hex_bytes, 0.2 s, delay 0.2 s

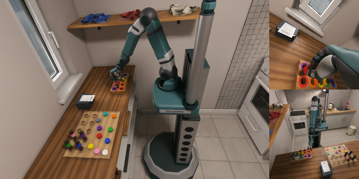R -228 699 1024, -1 100 0, -85 0 53, 20, tips 15 29 124, 21 64 125, 4 65 125. Base. Camera 870, -6 62 78, 100 10 0

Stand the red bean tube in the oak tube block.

7A280089B80A7FD826F11800800800800800800800800800800800800
